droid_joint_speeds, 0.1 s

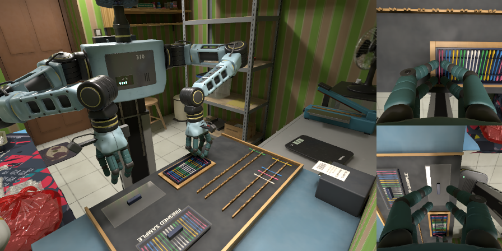R joints 74 45 -70 99 -100 100 40, 490 -191 145, 0 0 -100, -98 -21 0, 26, tips 19 -21 131, 19 21 131, -19 21 131, -19 -21 131. L joints 94 40 -114 119 -108 71 5, 416 126 50, 16 3 -99, 22 -98 0, 2, tips 19 10 130, 19 -8 130, -19 -10 131, -19 10 131. Torso joints 710. Base. Camera 986 -249 492, -78 45 -43, 51 86 -4

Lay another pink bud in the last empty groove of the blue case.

[0.00, 0.00, 0.00, 0.00, 0.00, 0.00, 0.00, 0.76, 0.000, 0.000, 0.000, 0.000, 0.000, 0.000, 0.000, 0.000, 0.000, 0.000, 0.000, 0.000, 0.10, 0.08, 0.06, 0.08, 0.11, 0.08, -0.05, 0.93, 0.000, 0.000, 0.000, 0.000, 0.000, 0.000, 0.000, 0.000, 0.000, 0.000, 0.000, 0.000, 0.000, 0.000, 0.000, 0.00]
